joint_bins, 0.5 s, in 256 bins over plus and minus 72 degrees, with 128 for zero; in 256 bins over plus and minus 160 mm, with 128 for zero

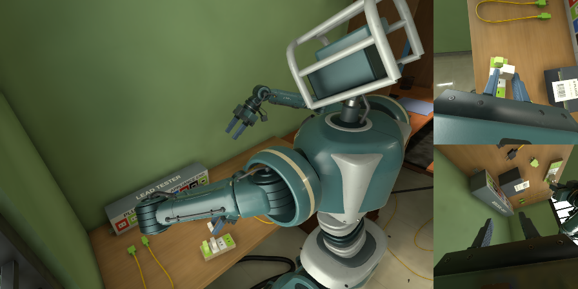R joints 73 33 -64 101 -90 65 -16, 485 11 301, 14 69 -71, -98 19 -1, 54. L joints 68 52 -107 140 -133 112 -15, 275 274 107, 17 52 -84, 95 -31 0, 27. Torso joints 452. Base. Camera -216 539 814, 71 -45 -54, -58 -81 -9

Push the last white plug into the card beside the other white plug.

128 128 128 128 128 128 128 125 143 86 89 108 151 124 174 0 129 128 128 128
